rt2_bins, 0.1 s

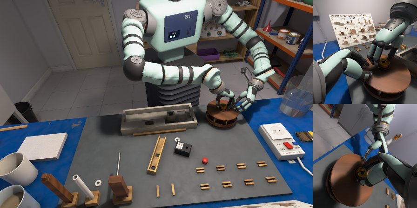R 461 23 102, 0 -2 -100, 41 91 -2, 28, tips 12 19 104, 18 61 105, 3 60 105. L 486 73 96, -27 -62 -74, -88 46 -6, 16, tips 13 -25 105, 18 -54 106, 4 -54 105. Base. Camera 887 -469 650, -71 27 -66, 41 91 -7

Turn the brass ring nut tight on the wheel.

0 128 128 128 129 127 87 213 129 130 128 127 127 128 128 127 127 128 128 128 128 128 128 199 128 128 128 128 128 128 128 128 128 128 128 128
